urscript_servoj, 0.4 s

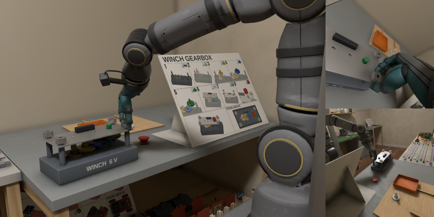R joints -7 -6 15 117 -33 47 65, 443 93 99, -2 1 -100, 91 -40 -2, 27, tips 12 21 104, 19 60 105, 5 59 105. Torso joints 387. Base. Camera -160 508 290, 73 -65 -20, -67 -75 -1
servoj([-0.1229, -0.1023, 0.2655, 2.0473, -0.5763, 0.8190, 1.1290])
rq_move(171)
set_thumb([0.012, 0.021, 0.104])
set_index([0.019, 0.060, 0.105])
set_middle([0.005, 0.059, 0.105])
set_torso([0.387])
set_base([0.000, 0.000, 0.0000])

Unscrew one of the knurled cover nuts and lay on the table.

servoj([-0.1806, 0.2025, 0.3636, 1.7151, -0.7059, 1.4425, 1.9557])
rq_move(207)
set_thumb([0.012, 0.026, 0.104])
set_index([0.020, 0.053, 0.105])
set_middle([0.005, 0.053, 0.105])
set_base([0.000, 0.000, 0.0001])
